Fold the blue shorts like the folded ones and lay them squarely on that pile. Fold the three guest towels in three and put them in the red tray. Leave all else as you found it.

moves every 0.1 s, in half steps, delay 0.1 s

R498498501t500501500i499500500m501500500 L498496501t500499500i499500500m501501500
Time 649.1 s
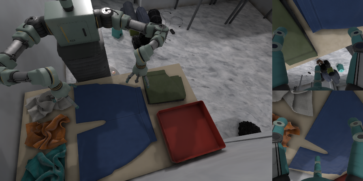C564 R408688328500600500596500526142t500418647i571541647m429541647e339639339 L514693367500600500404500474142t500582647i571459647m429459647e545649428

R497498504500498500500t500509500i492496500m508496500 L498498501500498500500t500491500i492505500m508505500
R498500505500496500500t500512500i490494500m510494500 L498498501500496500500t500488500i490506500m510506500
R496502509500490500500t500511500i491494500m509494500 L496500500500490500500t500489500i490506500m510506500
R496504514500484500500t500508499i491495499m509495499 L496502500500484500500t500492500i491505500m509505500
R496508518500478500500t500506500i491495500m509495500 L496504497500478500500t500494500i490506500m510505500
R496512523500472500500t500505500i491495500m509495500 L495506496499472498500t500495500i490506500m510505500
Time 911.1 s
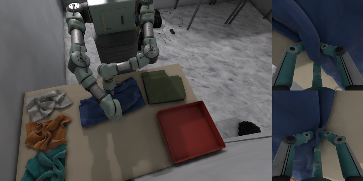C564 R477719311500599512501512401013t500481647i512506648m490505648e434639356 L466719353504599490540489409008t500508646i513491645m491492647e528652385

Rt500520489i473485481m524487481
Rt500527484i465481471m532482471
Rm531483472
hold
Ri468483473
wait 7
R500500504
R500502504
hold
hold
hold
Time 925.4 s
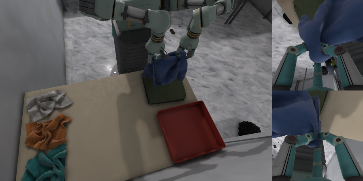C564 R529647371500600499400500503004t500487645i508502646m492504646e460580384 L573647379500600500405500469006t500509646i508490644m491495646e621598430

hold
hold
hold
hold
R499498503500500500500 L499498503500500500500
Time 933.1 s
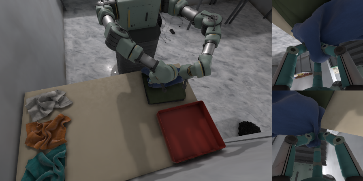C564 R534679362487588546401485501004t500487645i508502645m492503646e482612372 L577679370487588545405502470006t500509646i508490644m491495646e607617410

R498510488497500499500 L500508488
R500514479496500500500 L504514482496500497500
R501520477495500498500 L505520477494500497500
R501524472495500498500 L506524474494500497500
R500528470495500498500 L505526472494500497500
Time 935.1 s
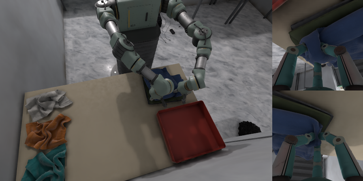C564 R538704342494597525400493504004t500487645i508502645m492503646e489629372 L581704350493597524404501470006t500509646i508490644m491495646e599632404

R496502500
hold
hold
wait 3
R492506502496500500500 L499506503496500497500
R492512502490498499500 L498514501492500498500
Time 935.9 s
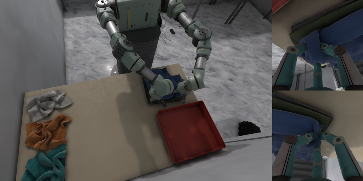C564 R538705341494597524400493504004t500487645i508502645m492503646e489629372 L581704350494597523404501470006t500509646i508490644m491495646e600633404

R491518500487498498500 L498520501489498497500
R490516499487498498500 L497518499489498497500
R493512499 L498512501491498496500
hold
hold
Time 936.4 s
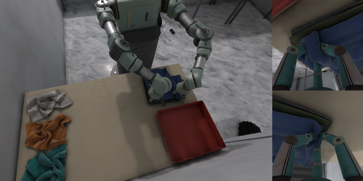C564 R538708341495599517400495504004t500487645i508502645m492503646e485629370 L581708349495598517405501470006t500509646i508490644m491495646e603634406

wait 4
R491500500498500501500t500521487i470485475m529484474 Lt500475484i478518481m530517475
R489500501t500508495i484493488m515492487 L504500503t500490492i490511491m516509487
R487498500497500499500t500484501i512509500m488508499 L505500504499500498500t500518500i514497501m489494499
R487498500t500470502i529519501m471518500 L507500505t500533501i530488503m472483501
R488498500497500499500t500469502i534522502m467521501 L505498504497500499500t500532500i533485503m468480501
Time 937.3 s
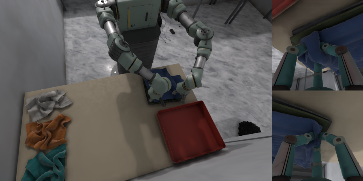C564 R537708341495599516400495504007t500484644i508503644m491504645e484628370 L582708349496599516405501470009t500513646i510491643m490496645e604634406

R492498502t500472500 L503498505497500499500t500531499i526487502m474484501
R492496502t500481499i512507500m488507500 L503496505t500521497i517491499m489493499
R492496502i503502500m497502500 L505496504t500514498i511495499m497498500
R492496502497500499500 L504496503497500499500t500505500i503499500m502501500
R492498502t500499500 L505498504t500488501i487508499m510506499
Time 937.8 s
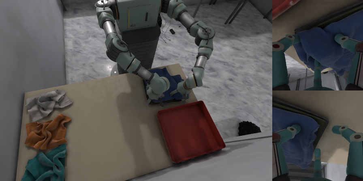C564 R535708340496599515400495504082t500446646i540523647m460523646e481628369 L583708349496599515405501470086t500554645i544475646m460477646e605634407

R492496502t500502501 L505496504t500476499i473515495m522513495
R492496502t500504501 L505496504t500467495i463521488m532519488
R491496500497500499500t500506501 L505496504497500499500t500474494i472516489
R491498500t500507500 L505496504t500486497i487508496m512507496
R491496500497500499500t500506500 L505496504t500496501i500500504m500500504
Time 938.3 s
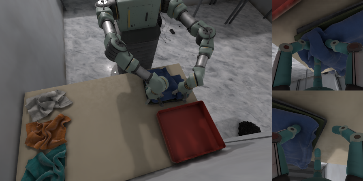C564 R534708340496599513400496504080t500448646i540523647m460523647e480627369 L585708349496599514405501470020t500525642i513493638m488493638e607634408

R492496502e505496502 L505496504t500501503i505497507m494496507
R492496502497500499500t500503500e504496500 L505496504497500499500t500502503i505497506m494496506
R492496502 L505496504t500501502m496498503
R492496502 L506496503t500498501i500500502m499500502
R490496503 L506496503t500495500i497502500m503502500
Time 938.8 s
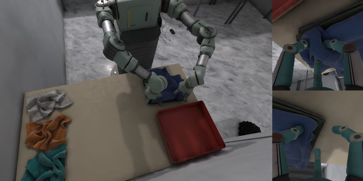C564 R533708340497599512400496504076t500454646i540523647m460523647e478625369 L586708350497599512405501470023t500524645i515491644m485491643e609634409

R492498502497500499500t500500501 L505496504497500499500t500496500i498501501m502501501
R492498502t500499500 L505498504t500498500i500500501m500500501
R492496502 L505496504
R492496502 L506496503
R494496501t500501500 L505496504499500498500
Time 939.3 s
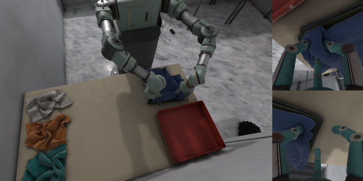C564 R531708340497599510400497504077t500454647i540523647m460523647e476624368 L588708350497599511405500470021t500522646i515492646m486492645e610633410

L502498504i501499500
Lt500499500
Lm499499501
Rt500501500 Lt500500501
hold
Lt500499500
R496498502t500501500 L497498504
R497500499 L495498503
hold
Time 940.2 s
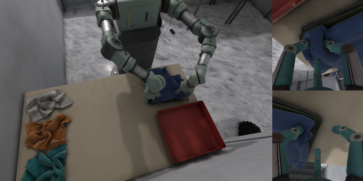C564 R531707339497599510400497504076t500454647i540523647m460523647e476624368 L588708350498599510405501470024t500523647i516491646m484491646e611633410

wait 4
L499496503
R496496502
R495490503497500499500 L504490503
R492480502 L507482505497500499500
R489464504495500498500 L515464508495500498500
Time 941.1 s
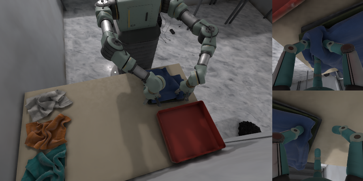C564 R531707339497599510400497504076t500455647i540523647m460523647e475624368 L588707350498599510405501470024t500523647i516491646m484491646e611633410

R482450505492500498500 L518450508492500498500
R479438507492500498500 L515438508490500499500
R473432505492500498500t500499500 L509432509i500500501
R470430507494500497500 L501430511495500498500
R466432509495500498500 L496428514495500498500
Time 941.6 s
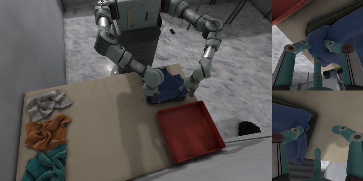C564 R527697339498600505400498504076t500455647i540523647m460523647e469615369 L592697351498600505405500470024t500523647i516490646m484491646e616626414

R464432513495500498500 L491430516t500502500i505498500m495497500
R463432516 L490432519496500497500t500510500i512494500m488493500
R464436517497500499500 L492436523497500499500t500518500i519490500m481489500
R466442516497500499500 L492442523497500499500t500521500i520488500m480489500
R471456514 L493456520497500499500
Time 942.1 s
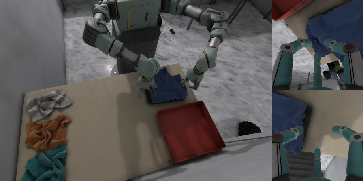C564 R520682341500600501400500504076t500454647i540523647m460523647e458604371 L591682354500600501405500470043t500531647i525486647m475485646e618617419

R480468509 L492470515i508495500
R488484507 L496482509
hold
hold
hold
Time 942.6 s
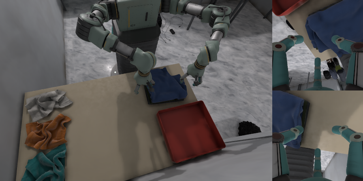C564 R516676343500600500400500504076t500454647i540523647m460523647e453599373 L590676357500600500405500470075t500545647i539477647m461478646e620613421

R502498508 L496498502498498501500
R507498517 L496500500
R513498532500496500500 L492502498500494500500
R519500544500494500500 L489506497500490500500
R525504559500492500500 L485510494500486500500e488522482
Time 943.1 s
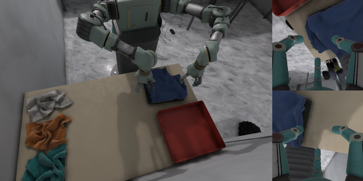C564 R517676346500600500400500503076t500454647i540523647m460523647e454599373 L589677356500600500405500468075t500545647i539477647m461477646e620613421

R531508570500490500500 L485514492500484500500e488524482
R534514575500490500500 L482518492500482500500
R535518572500490500500 L482522492500482500500
R533522569500490500500 L483526493500480500500
R529526566500488500500 L485528492500480500500
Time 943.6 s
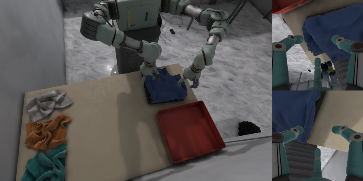C564 R525679361500600499400500496076t500454647i540523647m460523647e458598373 L586681354500600500410500456075t500545647i539477647m461477646e617617418

R526530561500488500500 L487532493500480500500
R523532556502488499500 L488534495500482500500
R522532549502488499500 L489536497500482500500
R520534546502490499500 L490536499499482498500
R519536540500490500500 L490538499497482499500
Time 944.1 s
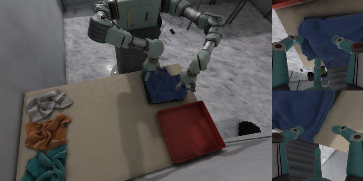C564 R531687374500600500401500487076t500454647i540523647m460523647e465600373 L583689352500600500418500443075t500545647i539477647m461477646e616622415

R516540534500490500500 L493540499498484501500
R512546530 L496544500
R511552528499496498500 L496548502500494500500
R509560525499496498500 L496552502500496500500
R509564520 L496554502500496500500
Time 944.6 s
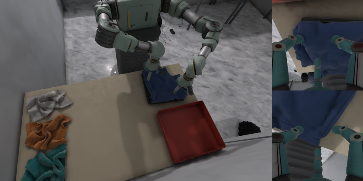C564 R535697381500600500402500481076t500454647i540523647m460523647e472606371 L582699352500600500424499436075t500545647i539477647m461477646e615629414

R506562515500496500500 L496550502
R503552510 L496542502499498498500
R501536506 L496530502
R500524504 L498518501500498500500
R499512503 L499508503
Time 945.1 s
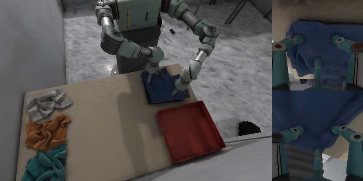C564 R536709383500600500402500479076t500454647i540523647m460523647e476615370 L582709352500600500425500434075t500545647i539477647m461477646e615636413

Rm501499500
Ri499499500
L496500502
Lm499499501
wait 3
R498502501 L499500503m499500500
L499502503i501500499
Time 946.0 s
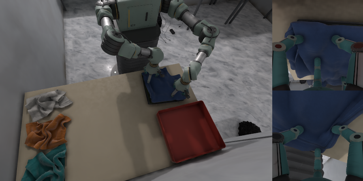C564 R536710383500600500402500479075t500454647i540523647m461523646e477616370 L582710352499600500425500434075t500546647i539477647m461477647e615637413

R496502502 L499504503
R497502504i499500500 Lt500500499
hold
R498502501 L498502501
R498502501t500501500 Li500500501
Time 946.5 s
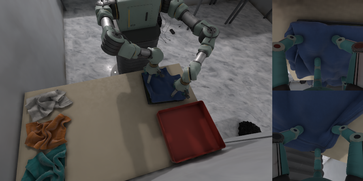C564 R536711383500600500402500479075t500454647i540523647m461523646e477617370 L582711352499600500425500434076t500546646i540477646m461477647e615637413

Ri498500500 L498502501
R498502501m499499501 L498502501t500499501
R499502503
R499504503 L499502503
Ri499499500 L499502503
hold
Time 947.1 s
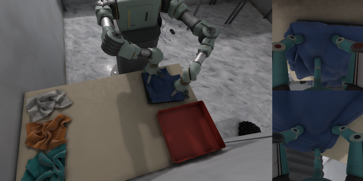C564 R536712383500600500402500479075t500454647i539523646m460522647e477617370 L582711352499600500425500434075t500545647i540477647m461477647e614637413

R498500501
Rm500500499
Rm500501499
Ri500499500
Li500501501
hold
Ri499499500
hold
R498494501 L498496501
R498488501 L498490501i500500499
R498474501 L498476501m499499500
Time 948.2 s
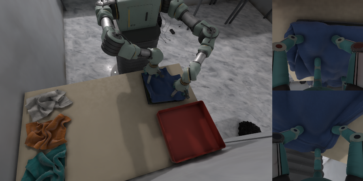C564 R536712383500600500402500479075t500454647i539523646m461523646e477617370 L582712352499600500425499434075t500545647i539478647m461477647e615638413

R499460503 L499462503
R496446502i500499501 L497446504499500498500t500501500
R496436502i501500500 L497436506t500501500m500501500
R496434500 L497434506
R494438501500502500500 L497438506m501500500
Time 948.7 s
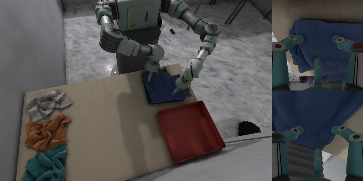C564 R536703383500600500402500479075t500455647i539522647m461523646e475611371 L582704352500600500425500434076t500546647i539478646m460477647e615632414

R490446499502506499500 L496446505m501500500
R486450496500512500500 L494450506
R479452491500518500500 L491452509
R474454487500520500500 L491452512
R466454484500520500500 L487454514
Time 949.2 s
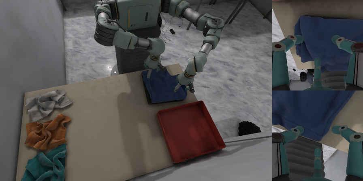C564 R534691382500600500401500485075t500455647i540522647m461523646e470603372 L581692353500600500425500434075t500546647i539478646m461477647e616625415

R462456480500518500500 L485456515
R455458477500518500500 L482458517
R451460472500518500500 L482460517
R443464470500520500500 L478464519
R438466465500520500500 L478466519
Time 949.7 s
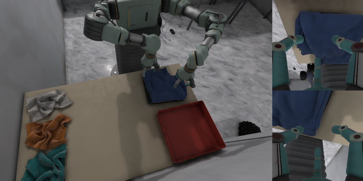C564 R526682377500600500400500500075t500455647i540523647m461523646e460598373 L578683356500600499425500434075t500546647i539478646m461477647e616619416

R433470461500520500500 L476468522
R430472459500518500500 L475472525
R424476457501518502500 L475476525
R424480457501518502500 L475480525
R430486459500516500500 L476484522
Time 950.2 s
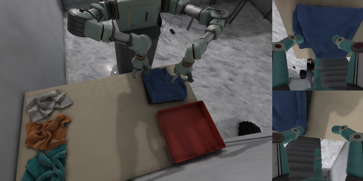C564 R511676368500600500401500515075t500455647i540523647m461523646e444595375 L573676361500600500425500434075t500546647i539478646m461477647e616615417

R440492465498514501500 L479488520
R454494475498510501500 L484492516
R471494484 L490496510
L495498507
R495498498
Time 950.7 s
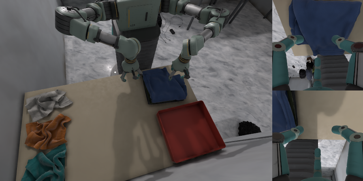C564 R498674361500600500403500524075t500455647i540523647m461523646e432596378 L569674364500600500425500434075t500546647i539478646m461477647e616613418

hold
R499498503500502500500
hold
hold
hold
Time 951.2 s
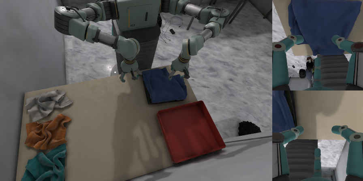C564 R498674360500600500403500525075t500455647i540523647m461523646e432596378 L569674365500600500425500434075t500546647i539478646m461477647e616613417

B500495500
B500486500
B500474500
B500464500
B500454499
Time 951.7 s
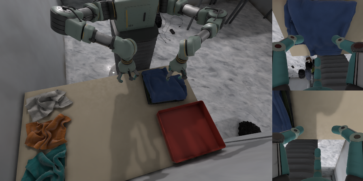C564 R492674359499600500403499525075t500455647i540523647m461523646e426596376 L563675363500600500425499434075t500546647i539478646m461477647e610613416

B500447499
B500441499
B500437500
B500435500
B500435500
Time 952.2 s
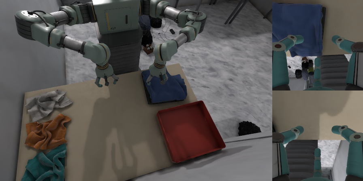C564 R461674350500600500403500525075t500455647i540523647m461523646e398596369 L533674354500600500425500434075t500546647i539478646m461477647e583613408

B500437499
B500440499
B500446499
B500454500
B500463500
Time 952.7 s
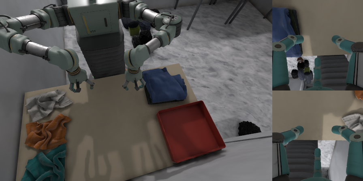C564 R429674341500600500403500526075t500455647i540523647m461523646e367596360 L501674345501600500425500434075t500546647i539478646m461477647e551613399

B500473500
B500484499
hold
hold
hold
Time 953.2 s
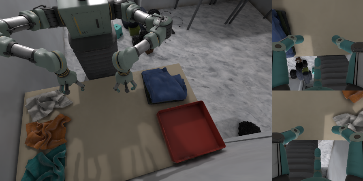C564 R420674339500600500403500526075t500455647i540523647m461523646e355595356 L491674343500600500425500434075t500546647i539478646m461477647e539614396

hold
L494496501
hold
hold
hold
